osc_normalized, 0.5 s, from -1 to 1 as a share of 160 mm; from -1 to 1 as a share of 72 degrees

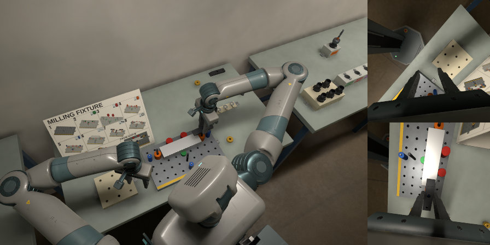R 384 -350 127, 0 0 -100, 97 -26 0, 28. L 354 47 159, 0 0 -100, 82 57 0, 60. Base. Camera -5 166 1136, 39 -39 -83, -66 -75 4

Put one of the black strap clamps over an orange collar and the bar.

[0.002, -0.003, -0.101, 0.000, 0.000, 0.000, 0.72, 0.000, 0.000, 0.000, 0.000, 0.000, 0.000, 0.07, 0.000, 0.000, 0.000]
